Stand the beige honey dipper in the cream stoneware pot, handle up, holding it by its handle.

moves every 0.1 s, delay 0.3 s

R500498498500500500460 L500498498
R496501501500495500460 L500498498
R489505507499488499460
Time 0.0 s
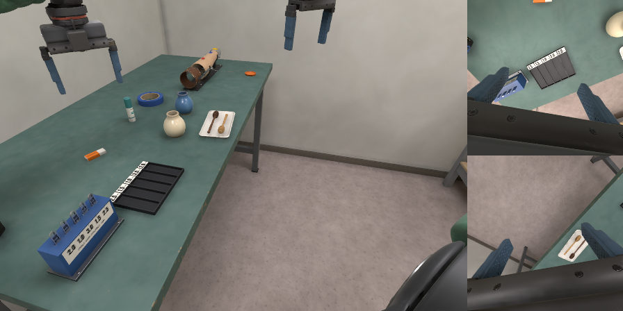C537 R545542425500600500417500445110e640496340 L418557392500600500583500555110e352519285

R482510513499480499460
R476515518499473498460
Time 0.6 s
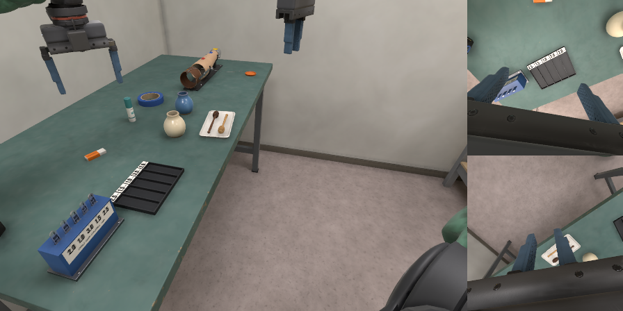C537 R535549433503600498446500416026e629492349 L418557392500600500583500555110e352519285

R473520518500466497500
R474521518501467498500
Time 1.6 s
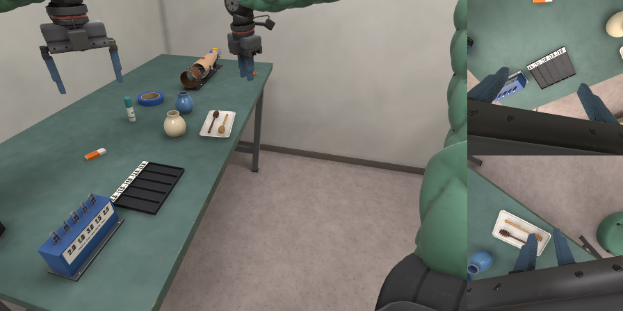C537 R507576455511599509566500425026e599496371 L419557392500600500583500555110e353519285

R479536521503469500500
R481536520503473500500
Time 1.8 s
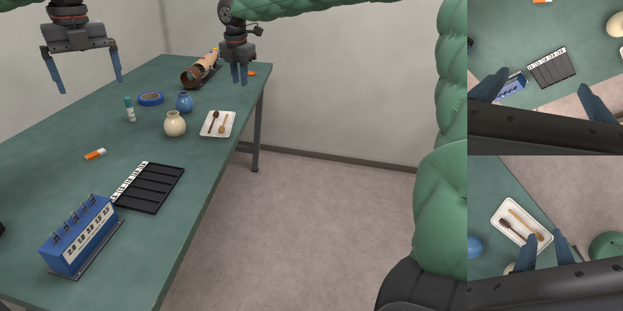C537 R502583459510599513583499444026e595499375 L419557392500600500583500555110e353519285

R486530517503480500500
R490520512502488500500
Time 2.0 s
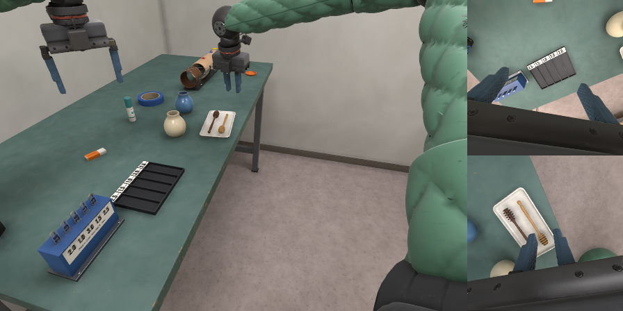C537 R497592464507598517594499466026e591503379 L419557392500600500583500555110e353519285

R495509506501494501500
R498502501501498501500
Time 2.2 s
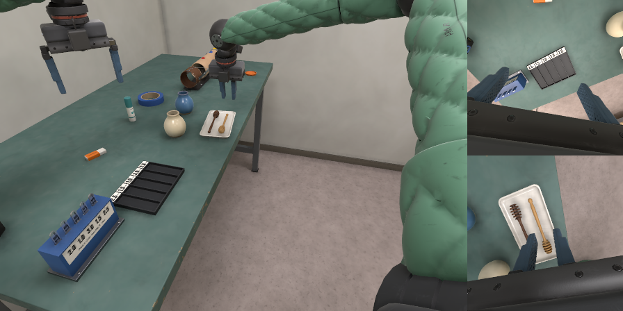C537 R494600468504598519598499481026e587507381 L419557392500600500583500555110e353519284

R501498499
hold
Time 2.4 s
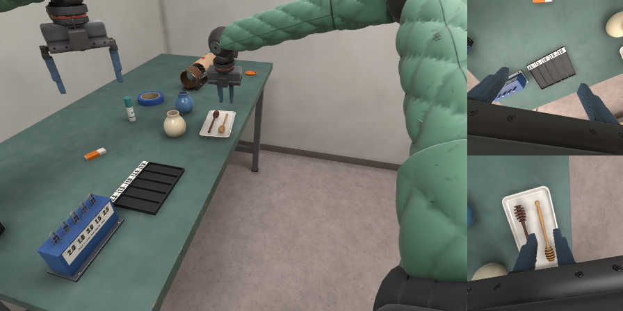C537 R493603470503598520599500487026e586508382 L419557392500600500583500555110e353519284

hold
hold
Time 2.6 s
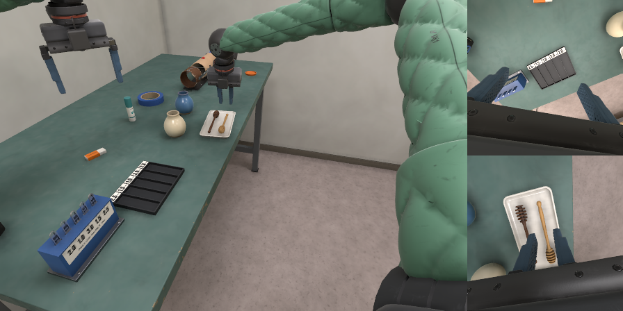C537 R493603470503598520599500487026e586508382 L419557392500600500583500555110e353519284

hold
R500496497
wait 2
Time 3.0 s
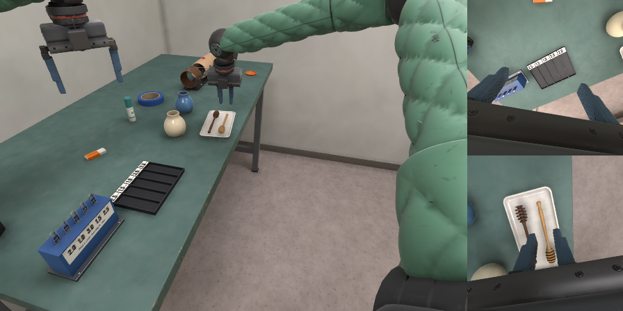C537 R493603470503598521599500487026e586508382 L419557392500600500583500555110e353519284

hold
hold
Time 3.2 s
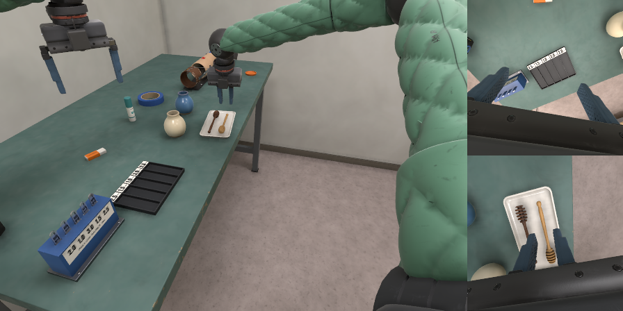C537 R493602470503598521599500486026e586508382 L419557392500600500583500555110e353519284

R498506505
R498515511
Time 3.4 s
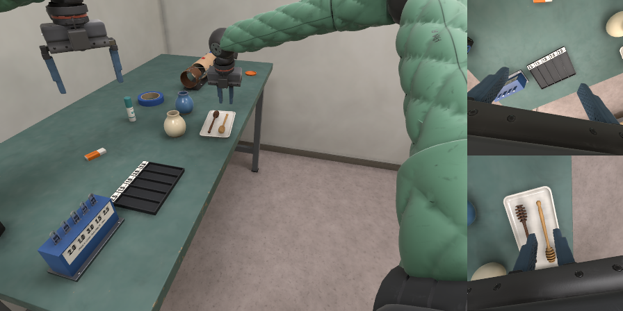C537 R493602470503598521599500486026e586508382 L419557392500600500583500555110e353519285

R499521513
R500524513
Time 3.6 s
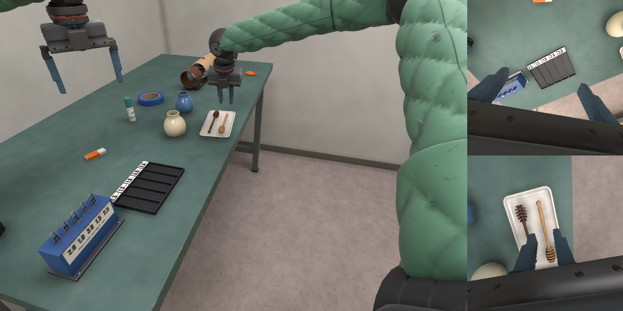C537 R492604471502598521599500487026e585509383 L419557392500600500583500555110e353519285

R501524511
R501521508
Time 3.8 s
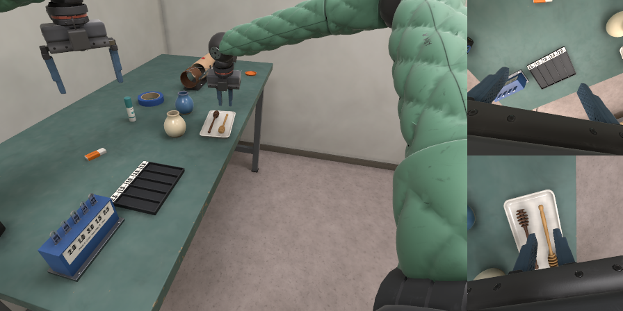C537 R492609474503598520599500486026e583511385 L419557392500600500583500555110e353519285

R500517504
R500513502
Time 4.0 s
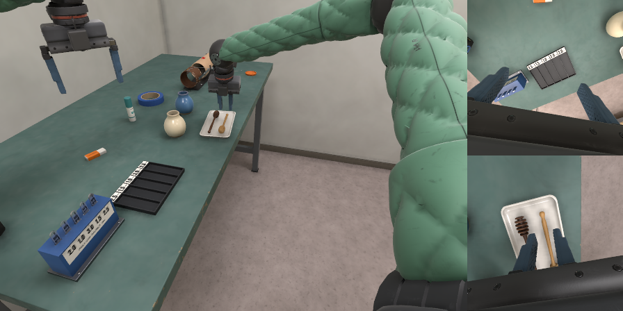C537 R492615477503598520599500486026e580514386 L419557392500600500583500555110e353519284

R501510500
R500507499
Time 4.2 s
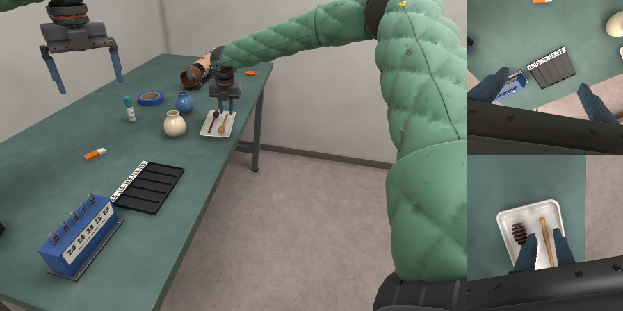C537 R492619479502598520599500487026e579516387 L419557392500600500583500555110e353519284

R500503499
hold
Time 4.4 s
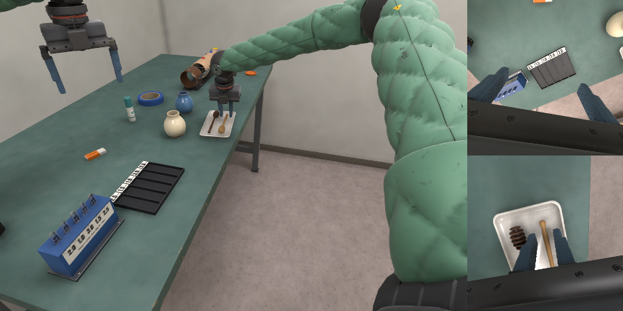C537 R492622479503598520599500486026e578518388 L419557392500600500583500555110e353519284

R500498498
hold
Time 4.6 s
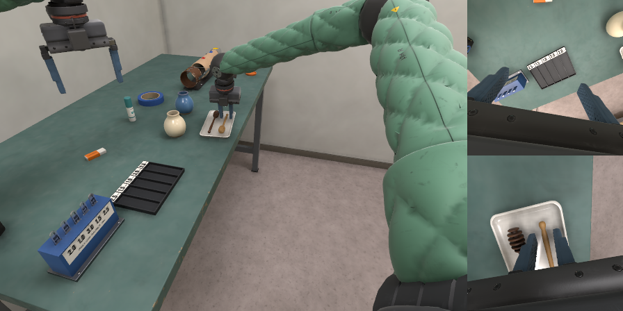C537 R492623479503598520599500487026e578518388 L419557392500600500583500555110e353519284

hold
hold
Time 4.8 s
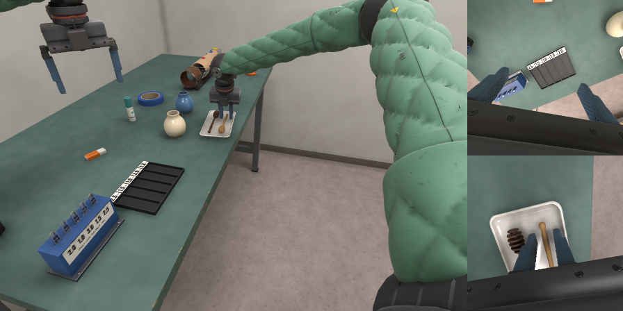C537 R492623479503598521599500486026e578518388 L419557392500600500583500555110e353519284

R500498499500500499473
hold
hold
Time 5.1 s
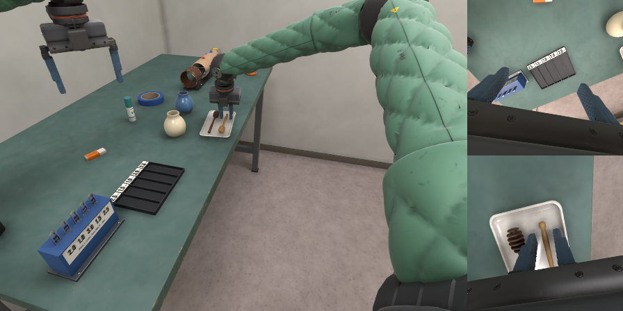C537 R492623479503598521599500486026e578518388 L419557392500600500583500555110e353519284

hold
hold
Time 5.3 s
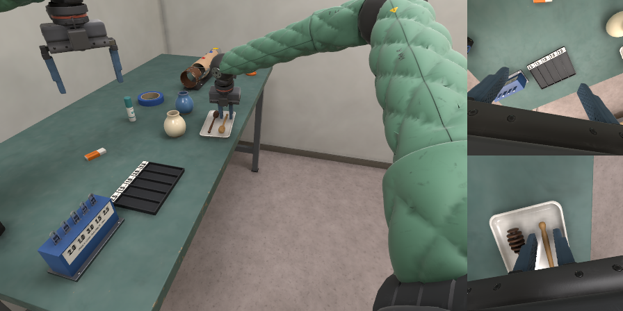C537 R492623479503598520599499487023e577518388 L419557392500600500583500555110e353519284

hold
R500493498
